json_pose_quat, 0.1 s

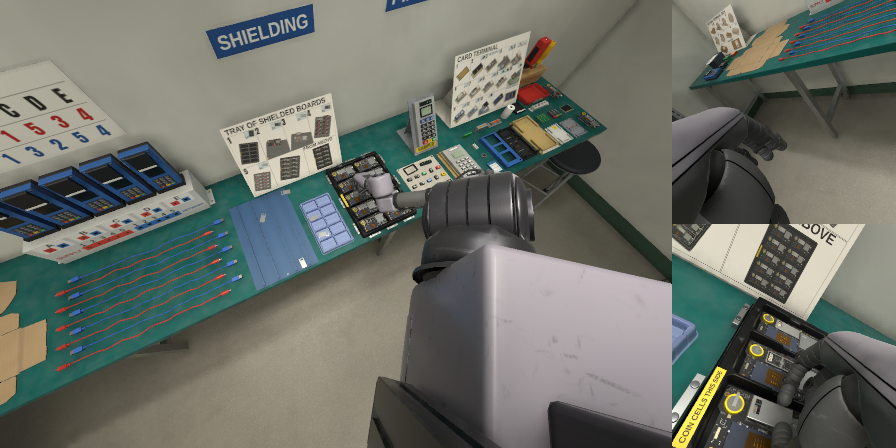R 218 -609 12, 8 6 -100, 51 -86 -2, 6, tips 15 31 109, 22 59 110, 5 45 65, -12 42 58, -28 39 52. L 299 360 194, 0 0 -100, -100 0 0, 96, tips 15 12 123, 26 -105 124, 5 -106 125, -16 -106 122, -40 -102 103. Base. Head -76 66. Camera 174 -58 900, 10 -40 -91, -97 -24 0
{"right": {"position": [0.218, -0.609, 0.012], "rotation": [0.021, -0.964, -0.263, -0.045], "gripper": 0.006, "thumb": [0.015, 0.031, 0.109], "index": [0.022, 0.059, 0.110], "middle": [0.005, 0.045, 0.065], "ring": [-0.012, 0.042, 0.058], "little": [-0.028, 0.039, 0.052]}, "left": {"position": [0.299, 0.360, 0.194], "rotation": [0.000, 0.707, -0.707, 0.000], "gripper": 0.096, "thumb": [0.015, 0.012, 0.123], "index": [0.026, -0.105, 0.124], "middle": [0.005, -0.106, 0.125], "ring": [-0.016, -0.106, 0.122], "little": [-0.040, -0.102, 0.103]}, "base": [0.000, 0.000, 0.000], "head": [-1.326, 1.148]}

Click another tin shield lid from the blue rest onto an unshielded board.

{"right": {"position": [0.219, -0.609, 0.006], "rotation": [0.026, -0.963, -0.263, -0.050], "gripper": 0.000, "thumb": [0.017, 0.035, 0.107], "index": [0.022, 0.054, 0.108], "ring": [-0.011, 0.041, 0.058], "little": [-0.027, 0.039, 0.052]}, "head": [-1.325, 1.148]}
